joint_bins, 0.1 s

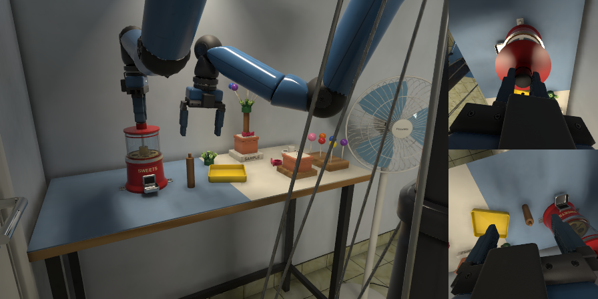R joints -27 14 102 0 -109 -137, 488 -10 196, 12 6 -99, 27 96 10, 94. L joints -11 42 62 0 -105 69, 657 98 227, 0 -1 -100, 85 -53 0, 28. Torso joints 845. Camera -177 426 373, 75 -59 -28, -62 -79 -1

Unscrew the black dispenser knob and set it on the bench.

128 128 128 128 128 128 255 128 128 128 128 128 169 54 128
